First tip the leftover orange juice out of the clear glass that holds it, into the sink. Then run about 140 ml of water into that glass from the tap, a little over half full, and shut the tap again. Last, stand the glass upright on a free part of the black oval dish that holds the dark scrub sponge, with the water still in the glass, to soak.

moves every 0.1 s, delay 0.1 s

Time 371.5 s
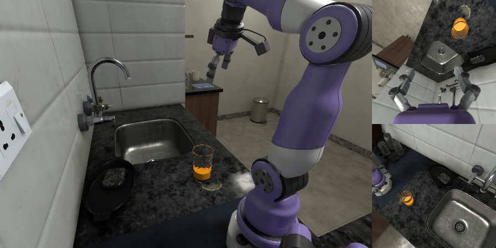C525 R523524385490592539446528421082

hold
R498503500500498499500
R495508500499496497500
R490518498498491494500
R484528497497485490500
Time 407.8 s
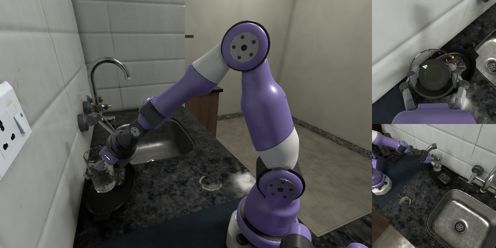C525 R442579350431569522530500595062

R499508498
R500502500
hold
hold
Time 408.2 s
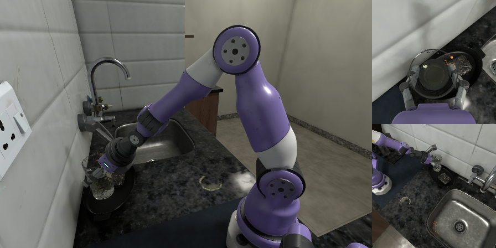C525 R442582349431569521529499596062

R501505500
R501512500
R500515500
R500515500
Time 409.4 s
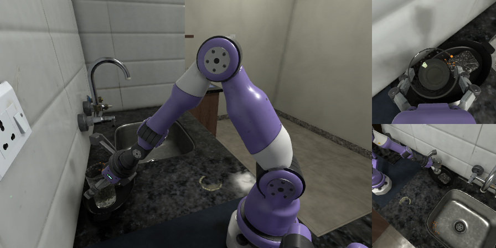C525 R442591349431569521529500596082

hold
R502494499
R505487498
R510477497
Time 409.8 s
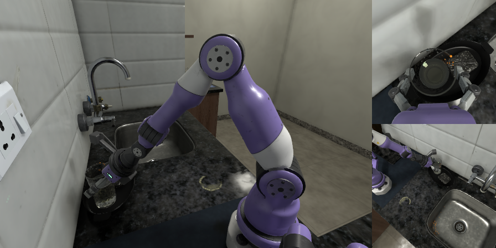C525 R443589349431569521529500596082

R515468495500500499500
R519460494500500498500
R522457493500500498500
R523461493499500497500
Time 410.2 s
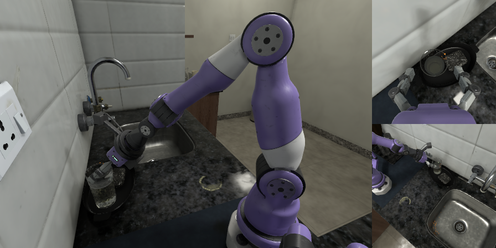C525 R450574347432570521529500596082

R521466493499500497500
R515476495
R509486497500500499500
R504493499
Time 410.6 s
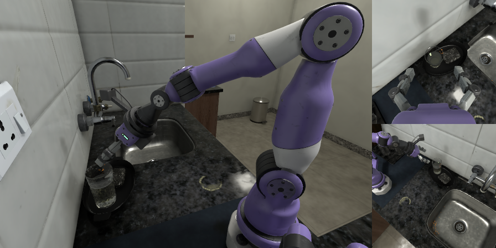C525 R458561344434572520529500596082

hold
R500500500
hold
hold
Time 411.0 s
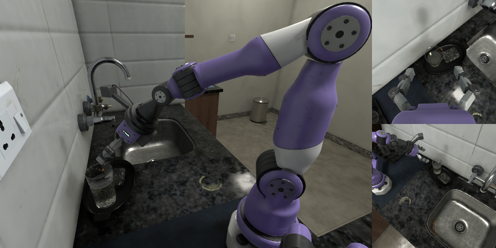C525 R459560344434573520529500596082

hold
hold
hold
hold
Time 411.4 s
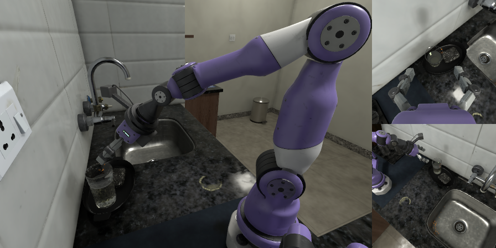C525 R459560344434573520529500596082

hold
hold
hold
hold
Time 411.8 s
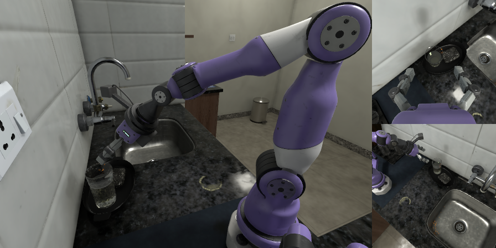C525 R459560344434573520529500596082

hold
hold
hold
hold
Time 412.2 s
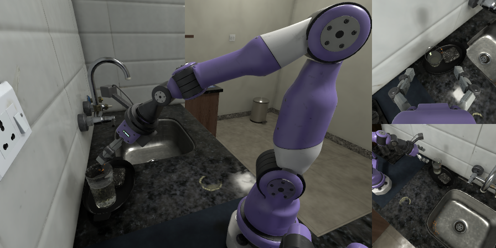C525 R459560344434573520529500596082

done
